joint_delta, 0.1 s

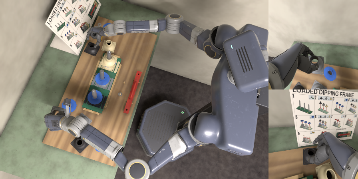R joints 32 61 -74 56 40 -42 69, 726 -190 101, 24 44 -87, 87 -49 0, 35, tips 15 12 124, 15 81 125, 6 44 74, -10 40 66, -22 39 59. L joints 46 91 -101 62 81 -35 64, 713 299 214, 25 -44 -87, -87 -50 0, 19, tips 15 -22 124, 15 -68 125, 7 -44 66, -10 -40 58, -21 -40 53. Torso joints 674. Base. Camera 378 457 1343, 1 -34 -94, -95 -30 10

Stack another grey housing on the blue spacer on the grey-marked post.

R498499500498494499508501t500500500i500500500m500500500r500500500l500500500 L503558507557504465556485t501483496i502516496m500500498r500500500l500499498 B500500500
